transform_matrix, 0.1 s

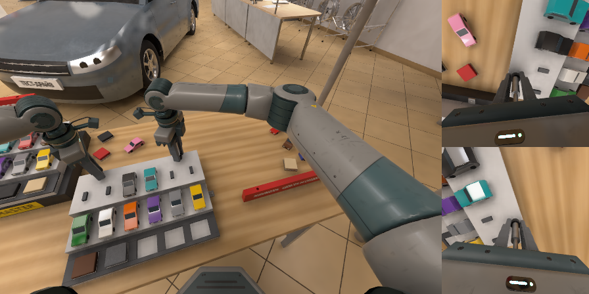R 549 164 83, 0 0 -100, 98 -18 0, 25. L 468 430 83, 1 -1 -100, -79 -62 0, 25. Base. Head 0 48. Camera 135 2 595, 67 0 -75, 0 -100 0
right matrix: 0.181 0.983 0.002 0.549 0.983 -0.181 0.001 0.164 0.001 0.002 -1.000 0.083; gripper: 0.025
left matrix: 0.618 -0.786 0.006 0.468 -0.786 -0.618 -0.014 0.430 0.015 0.003 -1.000 0.083; gripper: 0.025
base: 0.000 0.000 0.000
head: 0.001 0.837

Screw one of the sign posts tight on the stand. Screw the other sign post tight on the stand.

right matrix: 0.742 0.670 0.001 0.549 0.670 -0.742 -0.002 0.165 0.000 0.002 -1.000 0.083; gripper: 0.000
left matrix: 0.020 -1.000 0.001 0.466 -1.000 -0.020 0.001 0.434 -0.001 -0.001 -1.000 0.083; gripper: 0.000
head: -0.002 0.837
